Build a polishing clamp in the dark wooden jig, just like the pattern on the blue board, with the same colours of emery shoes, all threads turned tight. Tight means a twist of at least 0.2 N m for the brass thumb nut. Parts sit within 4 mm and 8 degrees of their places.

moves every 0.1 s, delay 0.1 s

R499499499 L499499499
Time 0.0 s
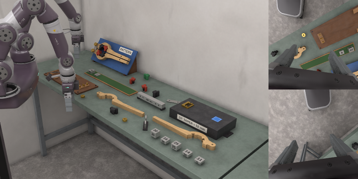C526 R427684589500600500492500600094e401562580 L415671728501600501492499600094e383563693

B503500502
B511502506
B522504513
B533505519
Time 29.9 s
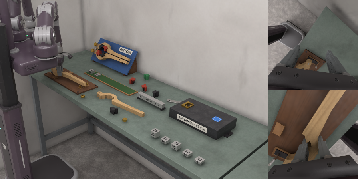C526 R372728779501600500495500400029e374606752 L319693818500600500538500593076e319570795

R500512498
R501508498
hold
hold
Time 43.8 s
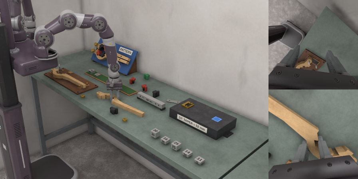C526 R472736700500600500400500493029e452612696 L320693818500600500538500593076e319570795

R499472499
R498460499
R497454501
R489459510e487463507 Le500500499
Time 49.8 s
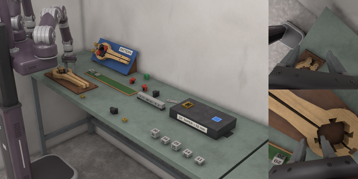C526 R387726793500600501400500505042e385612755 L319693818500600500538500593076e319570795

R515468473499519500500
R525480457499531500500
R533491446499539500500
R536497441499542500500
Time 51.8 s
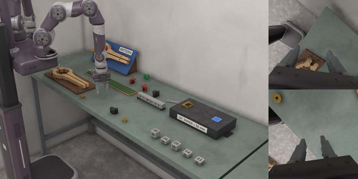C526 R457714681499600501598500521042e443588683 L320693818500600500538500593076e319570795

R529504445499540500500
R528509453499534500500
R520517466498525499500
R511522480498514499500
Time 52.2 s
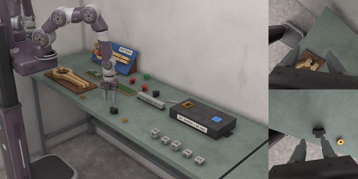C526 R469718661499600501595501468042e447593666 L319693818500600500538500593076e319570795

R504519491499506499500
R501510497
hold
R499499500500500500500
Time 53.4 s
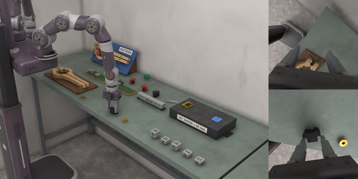C526 R471730657500600500592501460042e451606662 L320693818500600500538500593076e319570795

hold
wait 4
R498499500
hold
R499499500
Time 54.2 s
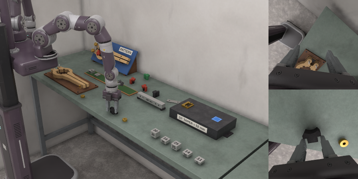C526 R471731657500600500592500460042e451606662 L320693818500600500538500593076e319570795

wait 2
R499499500500500500460
R499499500500500500460
R499499500500500500472
hold
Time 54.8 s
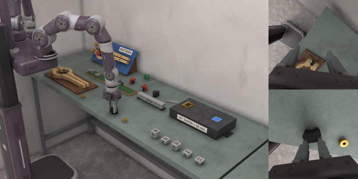C526 R471731657500600500592500460027e451606662 L320693818500600500538500593076e319570795

R499492500
R499479500
R498467501500499500500
R497458502500498500500
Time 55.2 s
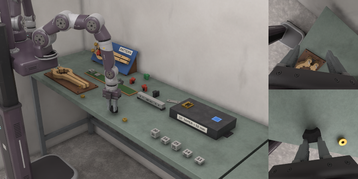C526 R471727657500600500592500460027e450603662 L320693818499600500538500593076e319570795

R493458511500493500500
R486464525500484500500
R479475539500475500500
R473487551500468501500
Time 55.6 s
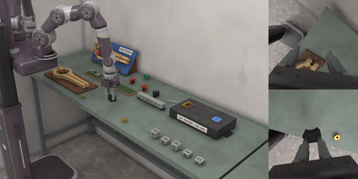C526 R468710662501600500596499471027e444587667 L320693818500600500538500593076e319570795

R469496558501464501500
R467499560501462501500
R467500559501461501500
R467500559501461501500
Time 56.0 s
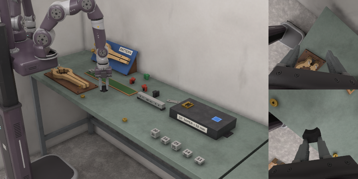C526 R456707686501600499598500521027e440582684 L320693818499600500538500593076e319570795

R466500559501461501500
R466499559501462500500
R465500558501462500500
R464500557500461500500
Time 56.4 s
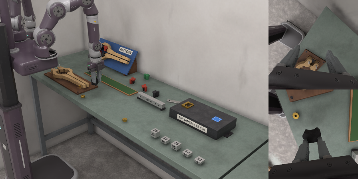C526 R441707714500600500567500575027e429581711 L320693818499600500538500593076e319570795

R463500556500461501500
R462500556501461501500
R461501555501462501500
R461500555501462501500
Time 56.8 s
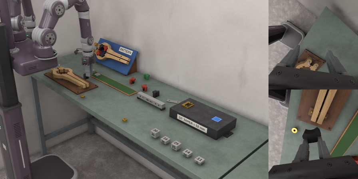C526 R428707735500600499523501597027e419581724 L319693818500600500538500593076e319570795

R460500555501461501500
R459500554501461501500
R459499554501462501500
R458499553501462501500
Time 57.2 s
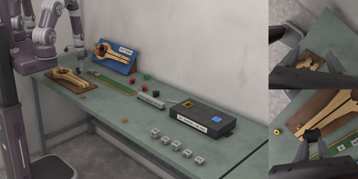C526 R411707759501600499467501595027e403584737 L319693818500600500538500593076e319570795

R458500552501461501500
R458500552501461501500
R457500552501462501500
R457499552500462501500
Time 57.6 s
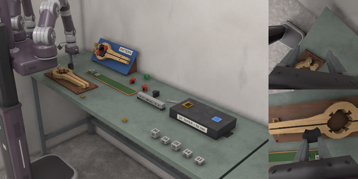C526 R394707781501600499422501563027e389590746 L319693818500600500538500593076e319570795

R460502549500464501500
R465507543501468501500
R475514530501477501500
R486520516501487501500
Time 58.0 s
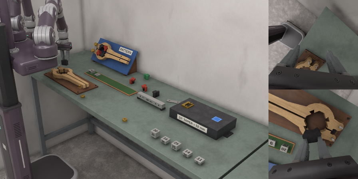C526 R377709802500600499401501516027e379602753 L319693818500600500538500593076e319570795

R494519506
R498510501501498500500
hold
hold
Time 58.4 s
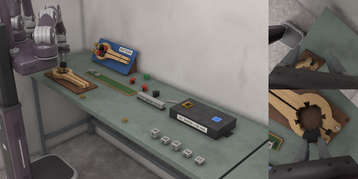C526 R374716807500600499400500505027e376610756 L319693818500600500538500593076e319570795

hold
hold
R501499498
hold
hold
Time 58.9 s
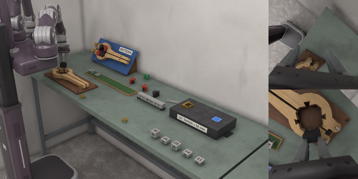C526 R374716806500600500400500504027e376610756 L319693818500600500538500593076e319570795

R500499498
hold
hold
R500504499
R500509498501500500500
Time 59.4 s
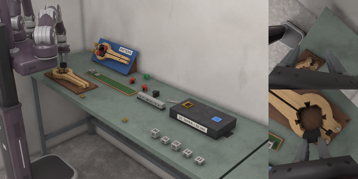C526 R374716806500600500400500504027e376610756 L319693818500600500538500593076e319570795

R500510498
R499508498
R499507499
R500507499
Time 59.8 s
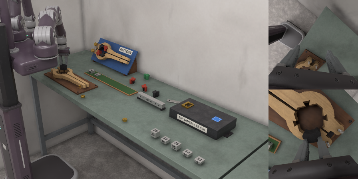C526 R374720806500600500400500504027e376613756 L319693818500600500538500593076e319570795

hold
hold
hold
hold
R500503499
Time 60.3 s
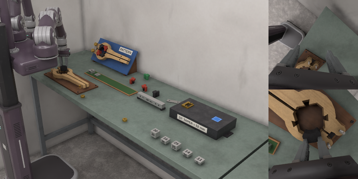C526 R374722806500600500400500504027e376615757 L319693818500600500538500593076e319570795

R500507499
R500508499
R500507498
R500504498
